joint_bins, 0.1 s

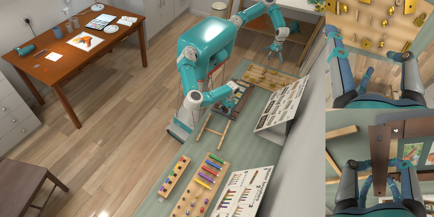R joints 64 60 -73 124 76 -83 28, 362 -221 70, 0 -1 -100, 66 75 0, 43, tips 0 -28 122, 29 0 122, 0 29 122, -28 0 122. L joints 72 94 -76 124 -84 77 -62, 359 391 160, 0 0 -100, -29 -96 0, 45, tips 0 29 123, 96 0 109, 0 -29 123, -96 0 108. Torso joints 464. Base. Camera 738 -1179 1246, -46 44 -77, 73 69 -4

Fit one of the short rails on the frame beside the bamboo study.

128 126 126 131 125 127 128 57 128 128 128 128 128 128 128 128 128 128 128 128 128 128 128 128 128 128 128 92 128 128 128 128 128 128 128 128 128 128 128 128 128 128 128 128
